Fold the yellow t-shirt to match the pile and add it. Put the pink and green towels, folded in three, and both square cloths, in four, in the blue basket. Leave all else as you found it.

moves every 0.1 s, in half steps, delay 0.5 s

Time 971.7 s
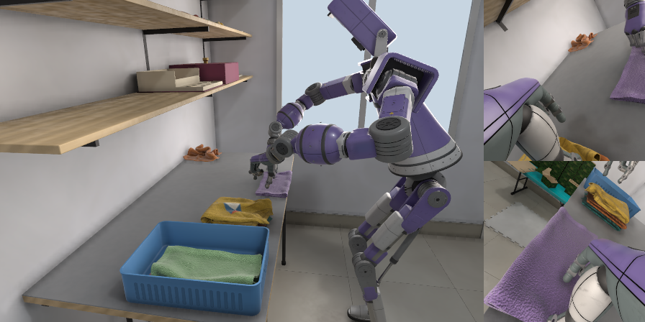C518 R535632611500600500476500403022t515522624i516574625m506544572r490540564e594543661 L513601514487598516561520423031t515485624i515421625m507457574r490460566e591546443

R498502493t499501501i499500501m500500497
R498502493t500503500i500498500m500500497r500501497
R498502493t500505500m500500497
R498502495t500507499i500496500
R498502493t501514496i501490497m500501499r500502499
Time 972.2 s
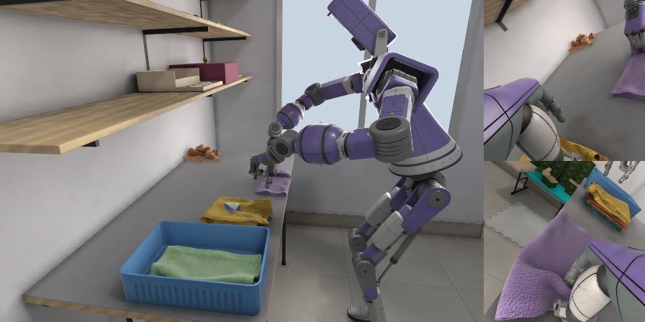C518 R535632610500600500476500403003t516535622i517561623m506544568r490540560e593543660 L513601514487598516561520423031t515485624i515421625m507457574r490460566e591546443

R498504493t501519493i502485494m500501499
R498504493t502520493i503484494
R498502493r500500499
R498502493i502486495r500500499
R498502493t502519493i502485494
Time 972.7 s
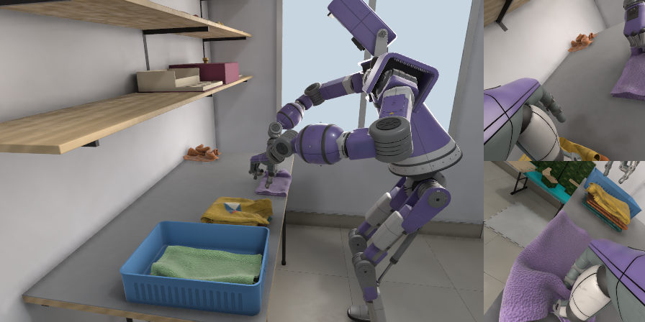C518 R535632609500600500476500403002t515535623i516559624m507544564r490542557e593543660 L513601514487598516561520423031t515485624i515421625m507457574r490460566e591546443

R500502494i502484494
hold
R501504498t502519493
Rt502520492i502484493
hold
